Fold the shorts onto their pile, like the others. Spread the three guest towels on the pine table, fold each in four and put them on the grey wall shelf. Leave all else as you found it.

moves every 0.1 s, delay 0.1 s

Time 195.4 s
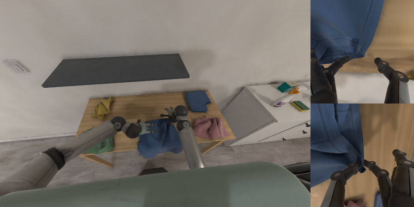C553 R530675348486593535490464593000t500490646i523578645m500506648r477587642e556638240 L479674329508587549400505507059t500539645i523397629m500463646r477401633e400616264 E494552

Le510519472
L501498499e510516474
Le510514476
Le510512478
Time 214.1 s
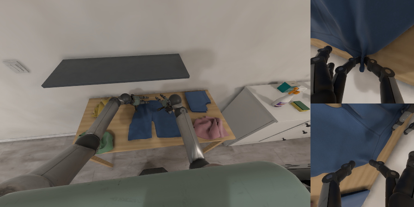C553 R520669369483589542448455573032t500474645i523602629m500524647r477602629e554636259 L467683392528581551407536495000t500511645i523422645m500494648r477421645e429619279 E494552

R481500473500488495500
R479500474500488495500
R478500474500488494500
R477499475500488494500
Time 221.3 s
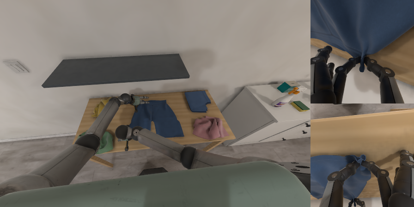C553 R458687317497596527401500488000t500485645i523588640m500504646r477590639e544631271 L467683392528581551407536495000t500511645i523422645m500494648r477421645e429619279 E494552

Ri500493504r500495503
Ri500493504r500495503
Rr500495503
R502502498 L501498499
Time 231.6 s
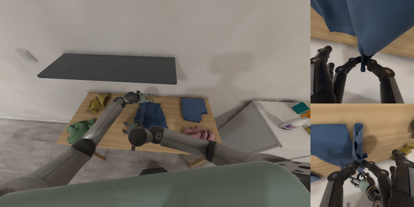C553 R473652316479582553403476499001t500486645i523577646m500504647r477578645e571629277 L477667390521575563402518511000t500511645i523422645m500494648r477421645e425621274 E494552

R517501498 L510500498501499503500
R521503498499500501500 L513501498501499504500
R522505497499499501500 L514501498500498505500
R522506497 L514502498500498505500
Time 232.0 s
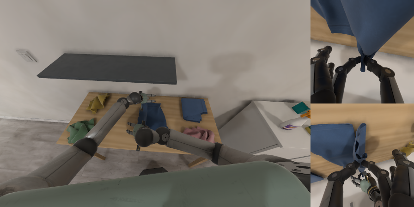C553 R480653316478582552403475499001t500486645i523577646m500504647r477578645e579630274 L482667390517575564402514510000t500511645i523422645m500494648r477421645e426620276 E494552

R521506498500500501500 L513502498500499505500
R520507497499500501500 L513503498500499504500
R519507497499500501500 L512503498501498504500
R519508497499500501500 L512504498501499505500
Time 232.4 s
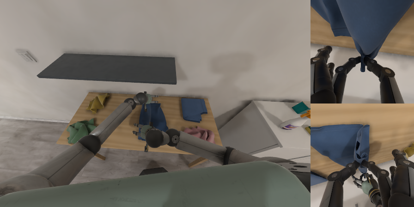C553 R489656315476583551404473498001t500486645i523577646m500504647r477578645e589629269 L487668389510576564401507508000t500511645i523422645m500494648r477421645e430619278 E494552

R519508498500499501500 L512503498500499505500
R518509498500499501500 L512504498500498504500
R517509498499500501500 L512505498500499504500
R516510497499500501500 L511505499500499505500
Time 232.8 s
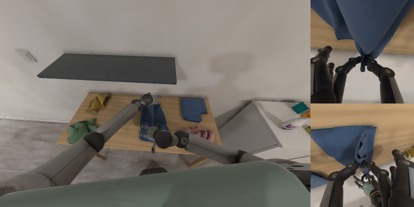C553 R498660315475583550404472498001t500486645i523577646m500504647r477578645e599626266 L492671389504577564400500505000t500511645i523422645m500494648r477421645e434617282 E494552

R515510497499499501500 L510504498500499505500
R515511498499499501500 L511505498500499504500
R514512496498500501500 L509505498500498503500
R513513497498500501500 L509506498499498503500
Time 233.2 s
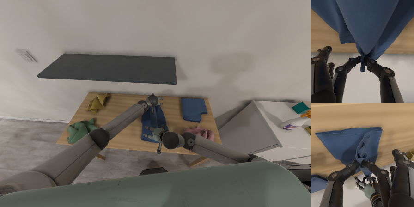C553 R505664315473583548405470498001t500486645i523577646m500504647r477578645e606623261 L497673389497577564400493504000t500511645i523422645m500494648r477421645e439615285 E494552

R512515497498499501500 L509507499498499504500
R513516498498499501500 L510508499499499503500
R513517498498500501500 L509509498499499503500
R511518498498500501500 L508510498499499504500
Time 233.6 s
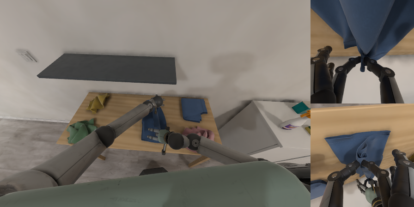C553 R510670314471584546405469498001t500486645i523577646m500504647r477578645e611621257 L501676389492578562401489502000t500511645i523422645m500494648r477421645e446613287 E494552

R510518498498499501500 L508509499499499504500
R509517498e508494501 L506508499499499503500
R507515498499500500500e506495501 L505508498499499502500
R505511498499500501500 L504506498499499502500
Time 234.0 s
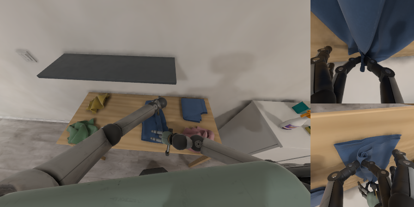C553 R515678314470585543406467498001t500486645i523577646m500504647r477578645e616618256 L504681389487578561401483501000t500511645i523422645m500494648r477421645e453611289 E494552

R503508498 L503503499
R501504499499500500500 L500503498
R500501499 Li500499500
hold
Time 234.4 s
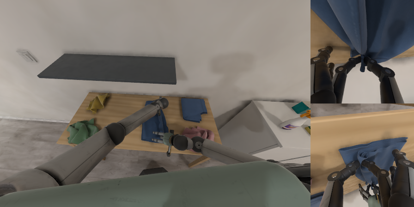C553 R517683314469585542406467499001t500486645i523577646m500504647r477578645e617617256 L506683389485579560402482500000t500511645i523424645m500494648r477421645e457610290 E494552

hold
hold
hold
R499500500
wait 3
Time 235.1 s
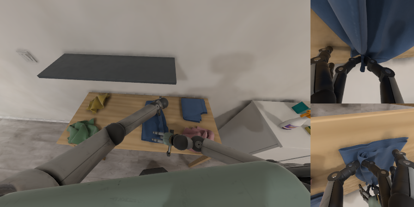C553 R517683314469586541406467499001t500486645i523577646m500504647r477578645e617617256 L506683389486579560402483500000t500511645i523424646m500494648r477421645e457610289 E494552

hold
Rt500510496i500503499m500485492r500502499 Lt500477487i500497499m500536475r500498499
Rt500495499i500513493m500505498r500512494 Lt500496495i500490496m500512490r500489494
R499499499t500478500i500518489m500528500r500516491 L499502498500500501500t500518499i500479488m500482498r500485491
Rt500472500i500516490m500536500r500520486 L500501498500500500500t500525500i500482490m500471499r500481487
Ri500513491m500532500 L499499499t500528500i500485490m500466500r500485488
Ri500509493m500517499r500509492 L498497499500500499500t500517500i500489491m500480500r500490492
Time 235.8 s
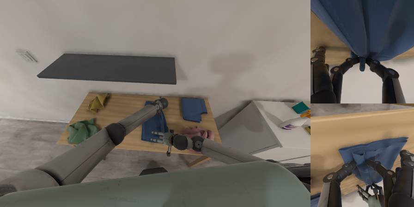C553 R517683314469586541406467499034t500472645i523593637m500524647r477593637e616617255 L506683388486579559401483500021t500522645i523408638m500483646r477408637e457610289 E494552

R499498499i500507495r500505496 L498497498500501499500t500508500m500493500
L499497498500501499500t500502500
L499497499500500498500i500498498
L499497499500500498500
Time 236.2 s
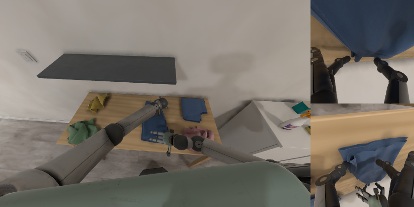C553 R517683314469586541406467499064t500459645i523602630m500540646r477602629e616617255 L506683388488580559401484501056t500538645i523401632m500463646r477398629e455611289 E494552

L499498499500501498500i500498498
L499498499
hold
L499498499500500499500i500495495
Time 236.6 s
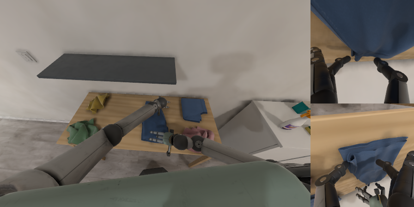C553 R517683314469586541406467499065t500458645i523602630m500541646r477602629e616617255 L506682388490580559401487502056t500538645i523402633m500464646r477398629e454611288 E494552

hold
hold
hold
Re503495511
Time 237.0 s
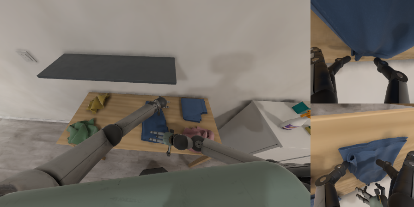C553 R517683314469586541406467499065t500458645i523602630m500541646r477602629e616617255 L506682388491580559401487502056t500538645i523402634m500464646r477398629e453612288 E494552

R499499499e506489521
Re506487524
Re505487524
Re504488523
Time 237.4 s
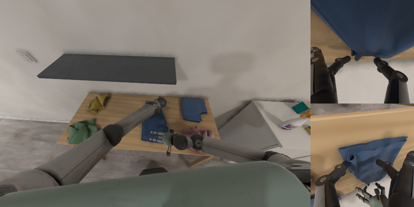C553 R517683314469586541406467499065t500458645i523602630m500541646r477602629e618613262 L506682388491580559401487502056t500538645i523402633m500464646r477398629e453612288 E494552

Re503488522
Re502487522
Re501487522
R501500499500500499500t500503500m500497500e500490518 Lt500502500m500498500
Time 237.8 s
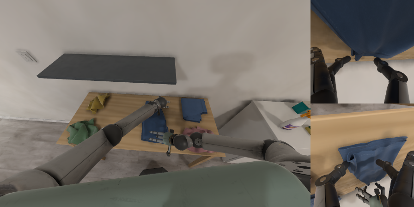C553 R517683314469586541406467499065t500458645i523602630m500541646r477602629e619608272 L506682388491580559401487502056t500538645i523402633m500464646r477398629e453612288 E494552

R503500499500501497500t500507500m500493500e498496510 L499498499
R504501499500501494500t500510500m500490500 L499496498
R506502498500501491500t500512500m500489500 L499495497500499499500
R509502499500502489500t500512500m500489500 L498494497499498498500
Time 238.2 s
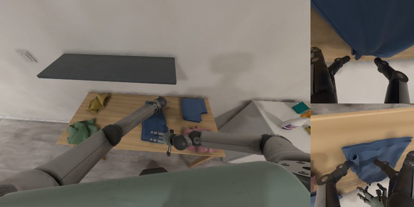C553 R519683314475587542404473500051t500464645i523602630m500534646r477602629e618606277 L506681388491580559401488502059t500539645i523402633m500463646r477398629e453612288 E494552

R511502499500503487500t500505499i500500499m500491498r500499501 L499493496499498498500
R512502499500503488500t500500501i500501499m500499500r500500499 L498492495499497498500
R513501500498502491500t500501500m500499500 L495491493499495496500
R514501500497502493500t500504499m500495499r500500499 L493490492499493494500
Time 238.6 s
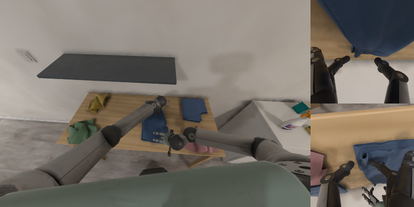C553 R524684314492590542401489503037t500471645i523600632m500526646r477601630e613612275 L506678387491581557400491497059t500539645i523402633m500462646r477398629e452613287 E494552

R514502498496502493500t500515495i500499500m500479493r500498502 L490490490499492494500
R514501498497501495500t500502500i500502498m500499501r500501500e480521478 L489491490499492494500
R516501498498502497500t500505500i500502498m500495500e499503496 L489493491499492494500
R516500500500502499500t500495503i500503498m500510504e512491502 L490495491499492494500
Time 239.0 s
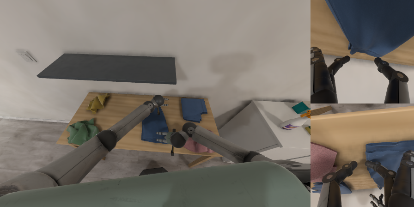C553 R531684314499593538400497506020t500478643i523598633m500516644r477602629e606622264 L502675383492583555401501486059t500539645i523402633m500462646r477398629e447617284 E494552

R514501499500502500500e516488502 L490495490499492494500
R511500500500502501500t500497501i500504496e514489502 L488495489499492494500
R507498501500503503500i500503497 L486495489499491494500
R502497502499505506500 L485497488499490494500
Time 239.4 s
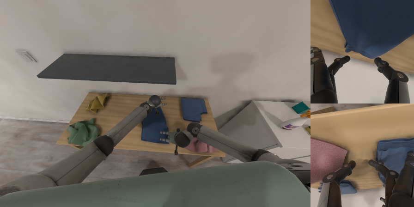C553 R537685314500593537400496509030t500475645i523601631m500523647r477603629e612617265 L497673379494585553404509474059t500539645i523402633m500462646r477398629e443621278 E494552

R501493505499508509500 L484497488498488493500
R500487507499510511500 L484497487498487492500
R500483509499511512500 L483497486498487492500
R499481510499511511500 L482498486499488493500
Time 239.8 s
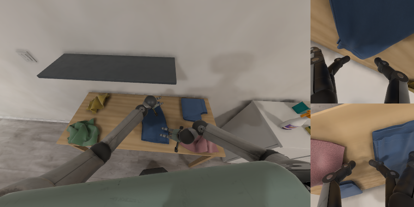C553 R537681317491593536404482522031t500475645i523602629m500524647r477603629e617614264 L490672373494587549412519456059t500539645i523402633m500462646r477398629e441625272 E494552

R498480512499509510500 L483498487499489494500
R497482511499507508500 L485498490499490494500
R498486508499506506500 L489499492499493496500
R498491504500504504500 L493500494499496498500
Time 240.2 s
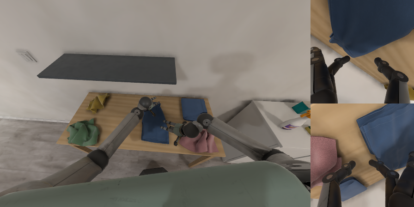C553 R537673322483592536411470535031t500475645i523602629m500524647r477603629e618613265 L484672368495588547423526442059t500539645i523402633m500462646r477398629e439629265 E494552

R499495501 L497499497500498499500
hold
L499499499
hold
R499500500500499500500t500497500m500503500 Lt500497500m500503500
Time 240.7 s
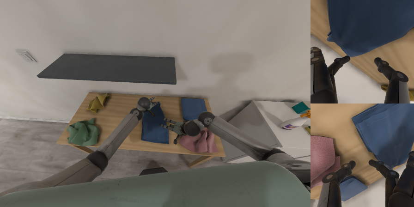C553 R536672323482591537413468537031t500475645i523602629m500524647r477603629e618612265 L483672367495588547424527440059t500539645i523402633m500462646r477398629e438630264 E494552

R498500501500496499500t500494500m500506500 L499499498499499500500t500498500
R498499503501493499500t500491500m500509500 L499499496499497499500t500490499i500497497m500516498r500503503
R496499505501490498500 L500499495498496498500t500498500i500495496m500502500r500499500
R496499506501487498500 L500499494497495498500t500495499m500506499r500501500
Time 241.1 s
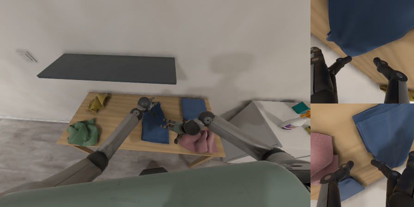C553 R536672324480591536410469530043t500469645i523602629m500530647r477603629e619612265 L483672367494589545426527438047t500535644i523403634m500470646r477398630e438630264 E494552

R495499507502485497500 L499499494497494497500t500501500m500495501r500499499
R495499508502483497500 L499500493497493497500r500498498
R494498509502482497500 L500500493497493497500t500501501i500498498
R495499508502483497500 L499499494497493498500
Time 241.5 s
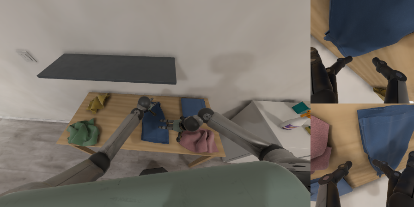C553 R534672328475591533404472506049t500466645i523602629m500533647r477603629e618611269 L483672364494591540434527430048t500534644i523399630m500468646r477399631e441630263 E494552

R494499508502483497500 L499499493497493498500
R494500507502483497500 L500499493497493497500i500498498
R495499507502483498500 L500500493497493497500
R496499508502483497500 L499500494497493497500
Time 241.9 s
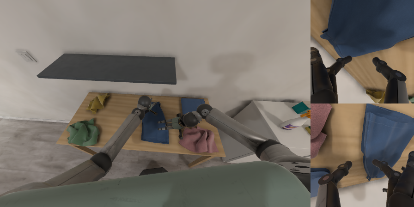C553 R531672331471591529405476480049t500466645i523602629m500533647r477603629e617610273 L483672361494593535443526422050t500535645i523399631m500467647r477399631e443630263 E494552

R495499508502483497500 L499500494497493498500
R495499508502483497500 L500500493497493498500
R495499507502483497500 L500500494497493497500
R495499507502483497500 L499500494497494497500
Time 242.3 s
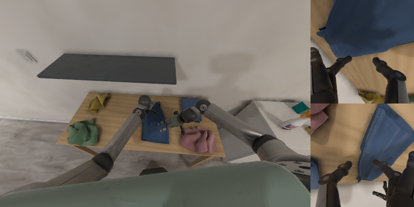C553 R530672335468592524413482455049t500466645i523602629m500533647r477603629e615608278 L483672359493595530453524415050t500534645i523399631m500467647r477399631e444630262 E494552

R495499507502483497500 L499500493497494497500
R495499507502483497500 L499500493497493498500
R496499507502483498500 L500501494497493498500
R496500507502483498500 L500501494497493498500
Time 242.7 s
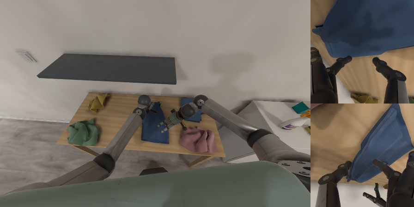C553 R528672339467593518427487433049t500466645i523602629m500533647r477603629e612607283 L483673356494597525462522410050t500534645i523399631m500467647r477399631e446631262 E494552

R495501506502483498500 L500502493497493498500
R495502506502483499500e495491516 L500502494497493499500i500497497
R496504507501482499500e496489517 L500503494497493499500
R497505507502483498500e492493515 L500503495497493498500
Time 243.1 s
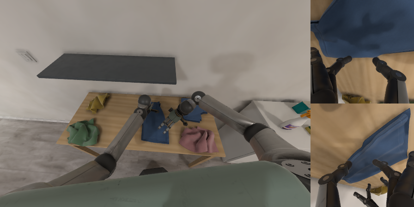C553 R526673342465593511447490416049t500466645i523602629m500533647r477603629e610605288 L484674354494598520473518405050t500534645i523399631m500467647r477399631e448630262 E494552

R496505506502483498500 L500505494497493498500
R495506506502482499500 L500505494497493499500
R495506506502482499500 L500505494497493499500
R496506505502484499500 L500504495498494499500
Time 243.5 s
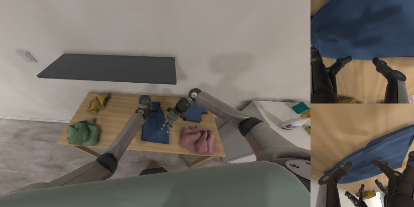C553 R524676345464593504472494404049t500466645i523602629m500533647r477603629e606603294 L484676351495599515484514402050t500534645i523399631m500467647r477399631e449630262 E494552

R496506505501486499500 L500505495498494499500
R497505503501488499500 L500504495498495499500
R498503502501491499500 L499502496499497499500
R499502501501495499500 L499501498499498499500
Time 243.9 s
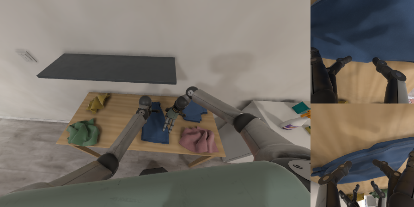C553 R523679347465594499492496400049t500466645i523602629m500533647r477603629e602602298 L485679349495599511492511401050t500534645i523399631m500467647r477399631e450630262 E494552

hold
L500499499
R499498499500500500500
hold
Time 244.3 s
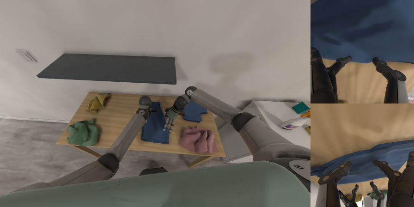C553 R523679347466594498495497400049t500466645i523602629m500533647r477603629e601601299 L485679349496599510493510401050t500534645i523399631m500467647r477399631e451630262 E494552

R498500499
R496501499 L498501499
R494502499501500501500 L498502499498500499500
R491503500501500502500 L498504499497500499500
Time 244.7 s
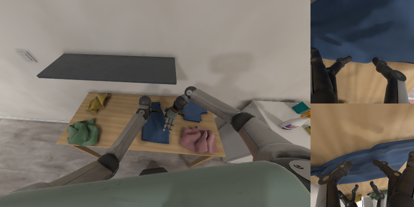C553 R522679347465594498495497400049t500466645i523602629m500533647r477603629e600602299 L484679349496599510493510401050t500534645i523399631m500467647r477399631e451630261 E494552

R490505500501500502500 L498505500497500499500
R490507499501501502500 L498506500496500499500
R492507499501501502500 L498506500496500499500
R495506499501500502500 L498506500497500499500
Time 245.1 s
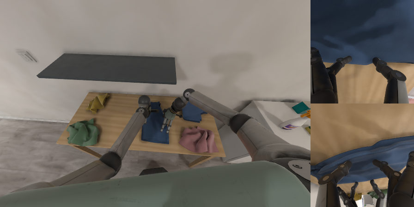C553 R518682347462593500495498400049t500466645i523602629m500533647r477603629e599603299 L484682349497600504493504400050t500534645i523399631m500467647r477399631e454630263 E494552

R498506499 L499507499
R499507499 L500507499
R499507499 L499507498
R499506499 L499506499
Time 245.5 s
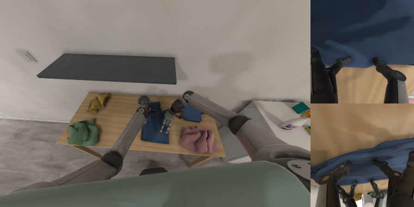C553 R517686348461592500495498400049t500466645i523602629m500533647r477603629e598605298 L484685349498600502493502400050t500534645i523399631m500467647r477399631e455629263 E494552

R499504499 L499505499
R500503498 L499503499
R500503498
Rt500499500
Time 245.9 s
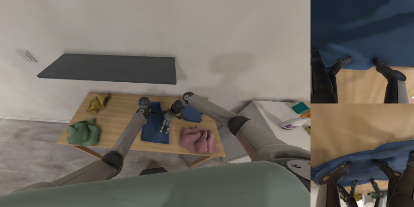C553 R517687348461592501495499400049t500466645i523602629m500533647r477603629e598605298 L484687350498600502494502400050t500534645i523399631m500467647r477399631e456629263 E494552

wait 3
Rt500498501 L500502499t500501500
L500504499
L499503499
Lt500501500
